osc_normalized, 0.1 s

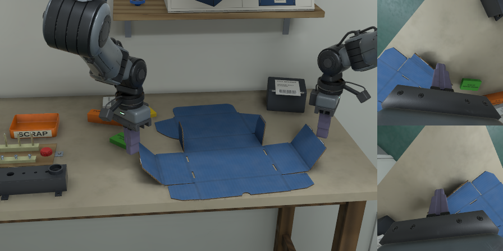R 176 -252 75, 0 2 -100, -82 57 1, 0. L 175 258 74, 0 -2 -100, 82 58 -1, 0. Base. Camera -969 351 746, 87 -18 -47, -19 -98 2

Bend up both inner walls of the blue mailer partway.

[-0.058, -0.005, 0.021, 0.000, 0.000, 0.000, 0.97, -0.056, 0.004, 0.024, 0.000, 0.000, 0.000, 0.99, 0.000, 0.000, 0.000]
